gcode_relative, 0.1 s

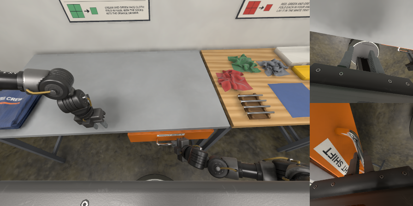R 373 -110 724, 55 37 -75, -80 -5 -60, 12. L 402 265 902, 0 -14 -99, 5 -99 14, 39. Base. Head 0 54. Camera 122 0 1486, 58 0 -81, 0 -100 0

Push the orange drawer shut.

T1 G91 G1 X0.8 Y0.1 Z0.0 A0.0 B0.0 C0.0 S7.4
